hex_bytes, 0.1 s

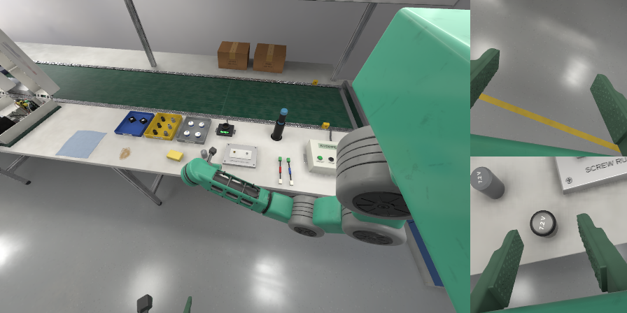R -105 670 410, 11 80 59, 99 -1 -16, 60. L -193 634 -83, -7 92 40, 100 7 1, 104. Base. Camera 749, 0 82 57, 100 0 0

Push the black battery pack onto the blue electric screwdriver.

7EA7E57FC8008008006D3800800800800800800000800800800
